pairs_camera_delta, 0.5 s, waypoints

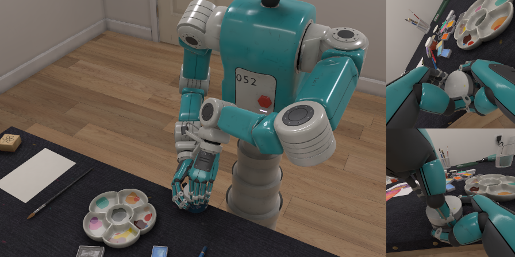R 8 146 862, 55 78 -31, -79 35 -50, 41, tips 12 7 82, 16 58 83, 4 59 83, -7 28 36, -14 27 34. L 11 128 848, 0 80 60, 40 -55 73, 41, tips 23 -8 82, 8 -60 82, 0 -57 82, -9 -53 80, -18 -54 72. Camera 661, -1 -79 -61

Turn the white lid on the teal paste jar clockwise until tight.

R: position x=+2 y=+0 z=-1 rotation rx=-0.2 ry=-0.3 rz=-0.4 grip=-15 thumb thumb_x=+1 thumb_y=+35 thumb_z=-13 index index_x=-2 index_y=-22 index_z=-3 middle middle_x=+0 middle_y=-21 middle_z=-5 ring ring_x=+0 ring_y=+0 ring_z=+1 little little_x=+1 little_y=-1 little_z=+0 | L: position x=-2 y=+2 z=+4 rotation rx=+0.4 ry=+19.9 rz=+14.9 grip=-17 thumb thumb_x=-15 thumb_y=-36 thumb_z=-13 index index_x=+6 index_y=+30 index_z=-6 middle middle_x=+4 middle_y=+16 middle_z=-4 ring ring_x=+1 ring_y=+4 ring_z=-1
